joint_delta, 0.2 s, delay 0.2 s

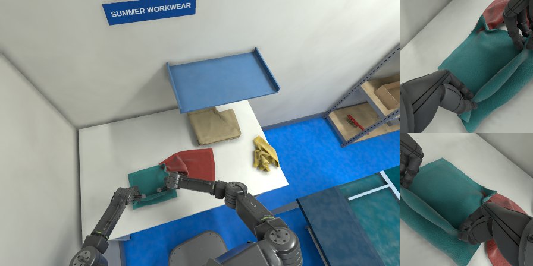R joints 42 8 -70 65 34 -64 64, 500 24 32, -36 19 -91, 92 -6 -38, 2, tips 13 29 105, 18 43 106, 4 44 106, -10 39 102, -24 40 92. L joints 53 35 -85 70 62 -49 30, 521 186 33, -39 1 -92, -90 22 38, 5, tips 15 -24 106, 18 -41 105, 3 -43 106, -11 -38 103, -24 -40 92. Torso joints 871. Base. Camera 213 36 1214, 40 -25 -88, -43 -90 6

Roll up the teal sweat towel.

R500499496497483510505498t500508497i499499499m500502499r500507501l499505501 L497502500505480515513495t499488496i499500500m500497500r499492501l499494501 B500500500
